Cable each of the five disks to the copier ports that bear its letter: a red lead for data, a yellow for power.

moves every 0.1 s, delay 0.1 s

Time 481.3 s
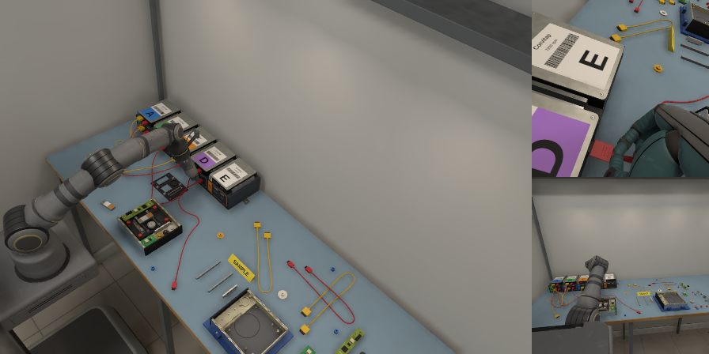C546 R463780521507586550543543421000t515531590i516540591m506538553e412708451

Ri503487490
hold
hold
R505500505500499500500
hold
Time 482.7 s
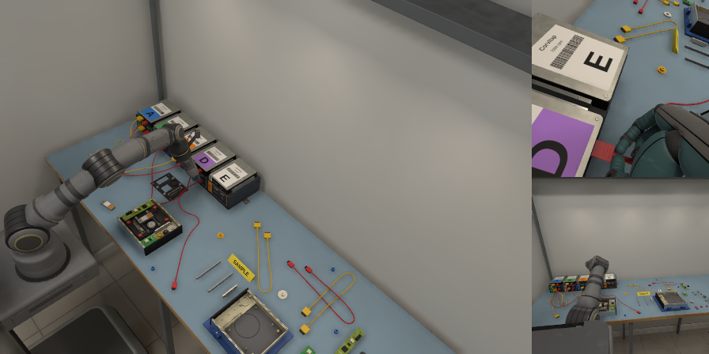C546 R463780521506586551545543422000t513530589i516547591m506537558e412707450

R496490496t502495502i500504501
R492479492t502496501i500501500m499500502
R488469488t501496501i500501500
R486462485t500499500
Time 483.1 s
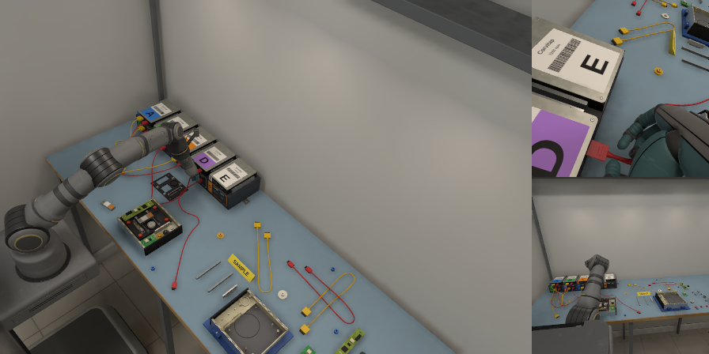C546 R462777520506586551545543421008t515525591i515554592m505536562e411706449

R486461485
R489468488
R492476491
R495486495
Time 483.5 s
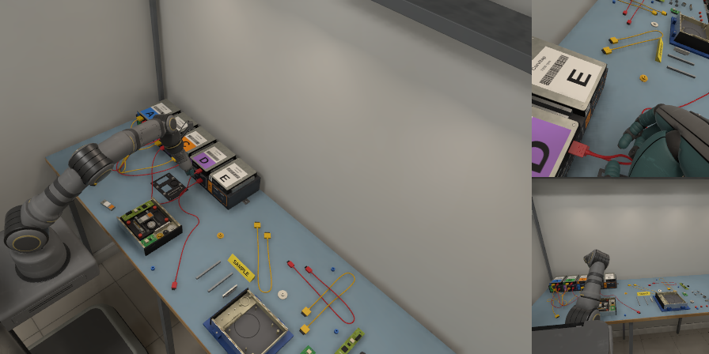C546 R458766516506586551545543422009t515524591i515555592m505536563e408698444

hold
hold
hold
hold
hold
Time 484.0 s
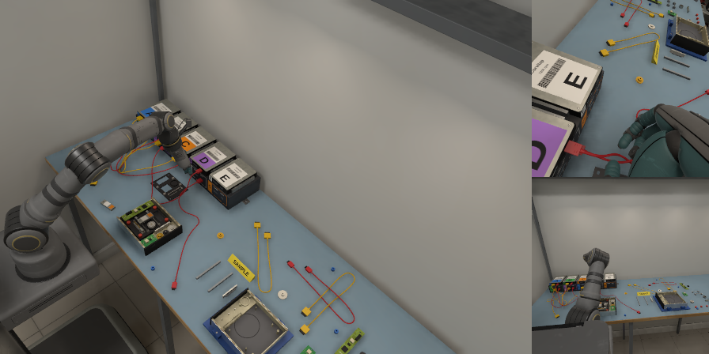C546 R457764515506586551545543421009t515524591i515555592m505536563e406696442

B500497500
B500493500
B500486500
B500481500
B499474500
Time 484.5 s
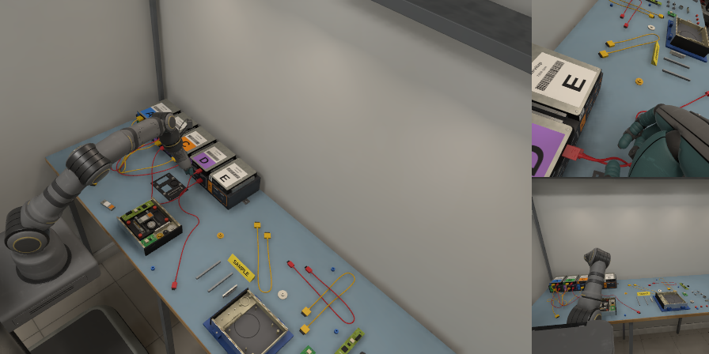C546 R459764514506586550545543421009t515524591i515555592m505536563e408696441

B499469500
B499463500
B500459500
B500454501
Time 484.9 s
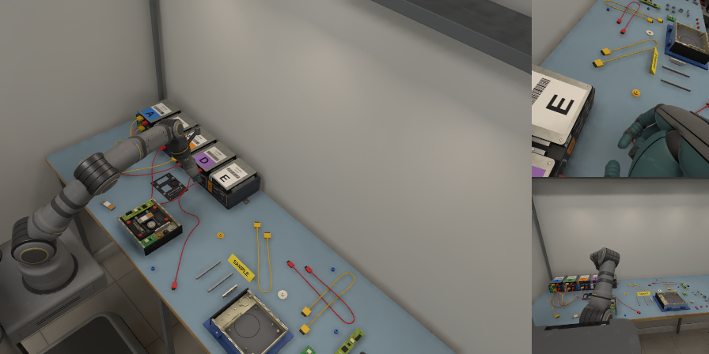C546 R467764505506586551545543421009t515524591i515555592m505536563e416696432

B500449501
B499444500
B499440500
B499436500
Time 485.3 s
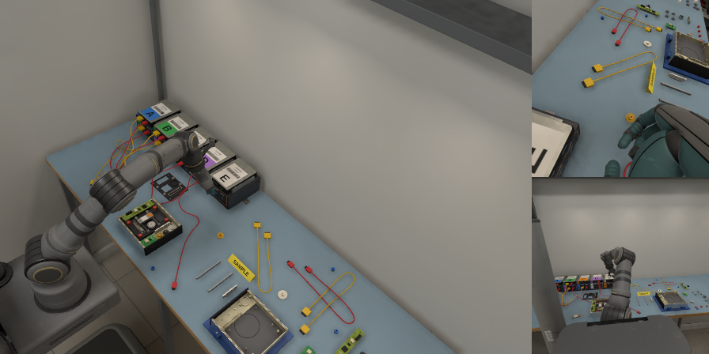C546 R481764491506586550545543421009t515524591i515555592m505536563e430696418

B499433501
B499430500
B499427500
B499424500
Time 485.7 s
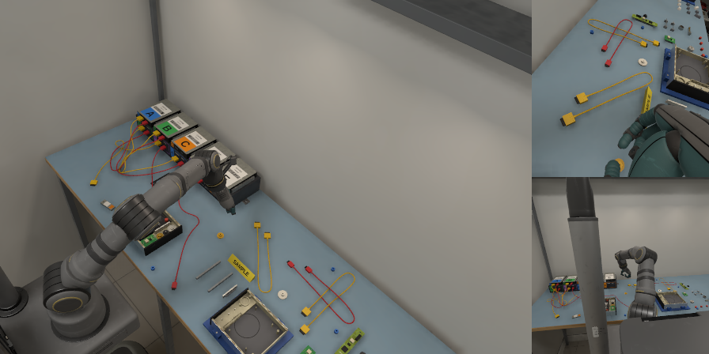C546 R499764472506586551545543422009t515524591i515555592m505536563e448696399

B499422501
B499421501
B498420501
B498419500
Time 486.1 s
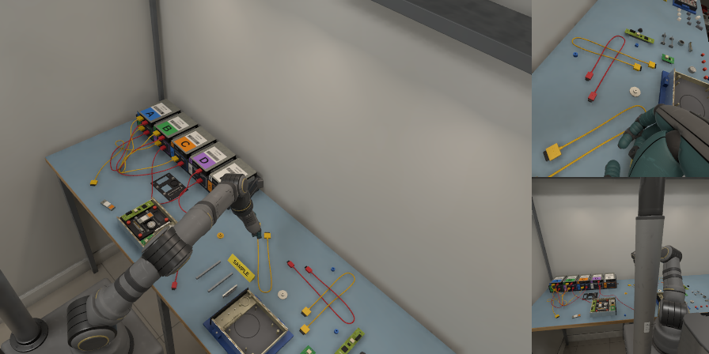C546 R520764450506586551545543422009t515524591i515555592m505536563e470696377

B499418500
B499419500
B499420501
B499421501
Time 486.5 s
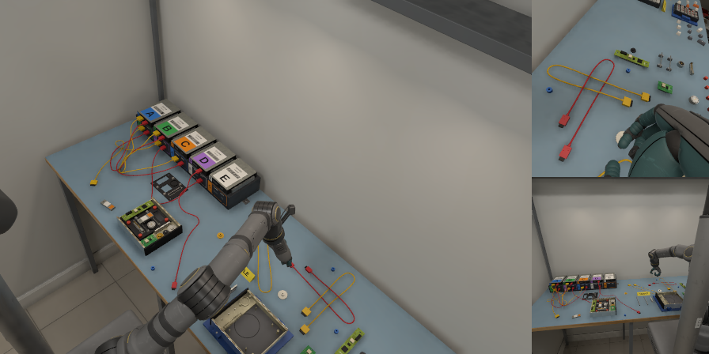C546 R543764427506586551545543422009t515524591i515555592m505536563e492696354

B499422500
B499423500
B499426500
B499429501
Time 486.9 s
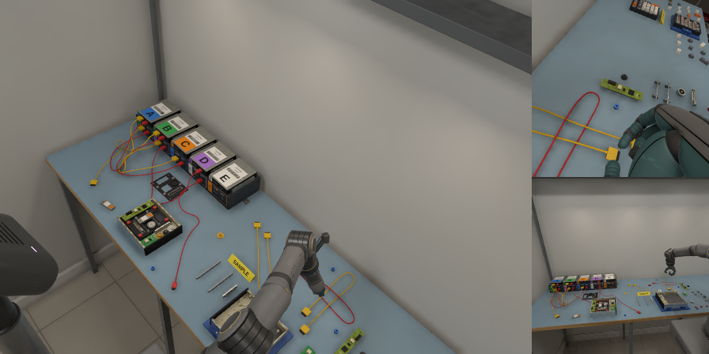C546 R565764404506586551545543422009t515524591i515555592m505536563e514696331

B499432500
B499435500
B499439500
B499444501
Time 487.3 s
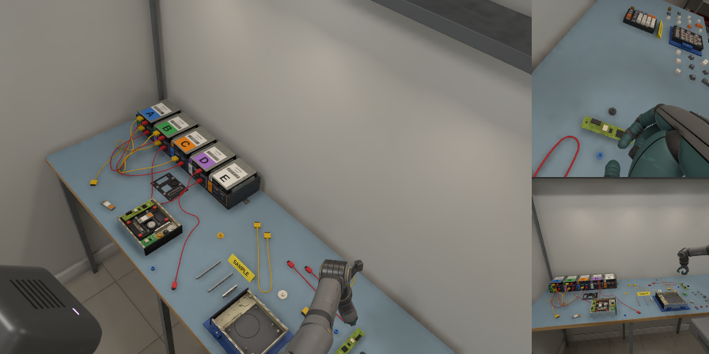C546 R584764385506586551545543422009t515524591i515555592m505536563e534696312

B499448501
B499453500
B499457500
B500463500
